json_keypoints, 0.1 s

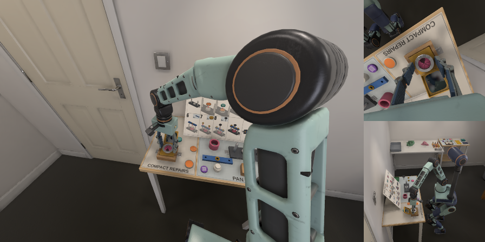R 344 367 56, 0 0 -100, 6 100 0, 67. Base. Camera 0 164 551, 72 27 -64, 34 -94 0
{"arm": {"points": [344.8, 367.0, 176.2, 342.0, 323.5, 56.3, 347.0, 410.2, 56.1]}, "base": [0.0, 0.0, 0.000]}

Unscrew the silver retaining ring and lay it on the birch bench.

{"arm": {"points": [344.7, 366.7, 176.1, 322.5, 329.2, 56.2, 366.3, 404.2, 56.0]}}
